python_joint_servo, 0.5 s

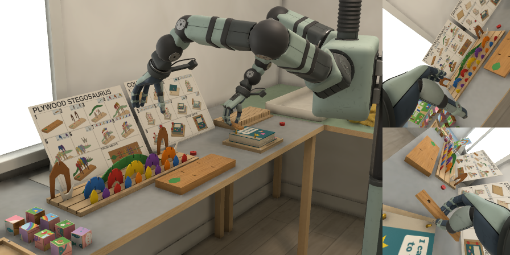R joints 116 16 -26 93 -51 -5 -59, 502 -291 101, -1 -1 -100, 66 75 -1, 17, tips 13 25 104, 20 55 105, 6 54 105, -9 36 47. L joints 148 61 37 92 50 -22 -79, 530 372 325, 0 0 -100, -91 41 1, 81, tips 13 10 103, 18 -89 104, 3 -89 105, -11 -90 102. Torso joints 748. Base. Camera -111 1612 694, 37 -88 -30, -92 -39 0
right.servo_j([2.026, 0.274, -0.448, 1.628, -0.893, -0.086, -1.030])
right.gripper.move(0.017)
right.move_thumb(0.013, 0.025, 0.104)
right.move_index(0.020, 0.055, 0.105)
right.move_middle(0.006, 0.054, 0.105)
right.move_ring(-0.009, 0.036, 0.047)
left.servo_j([2.580, 1.063, 0.640, 1.611, 0.870, -0.384, -1.375])
left.gripper.move(0.081)
left.move_thumb(0.013, 0.010, 0.103)
left.move_index(0.018, -0.089, 0.104)
left.move_middle(0.003, -0.089, 0.105)
left.move_ring(-0.011, -0.090, 0.102)
torso.move(0.748)
base.move(0.000, 0.000, 0.000)

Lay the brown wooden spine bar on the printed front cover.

right.servo_j([1.979, 0.294, -0.518, 1.604, -1.066, -0.276, -1.336])
right.gripper.move(0.003)
right.move_thumb(0.013, 0.036, 0.101)
right.move_index(0.019, 0.049, 0.104)
right.move_middle(0.005, 0.048, 0.103)
